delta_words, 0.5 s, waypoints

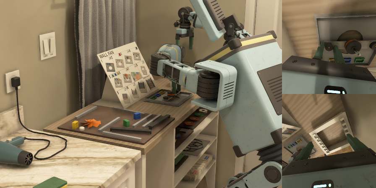R 256 492 2605, 0 100 0, 69 0 72, 110. L 195 671 2360, 0 100 0, -67 0 -74, 31. Base. Camera 706, 0 28 96, 100 0 0

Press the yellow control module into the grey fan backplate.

R right 0 L left 20 up 52 near 22 close 8 B500500500
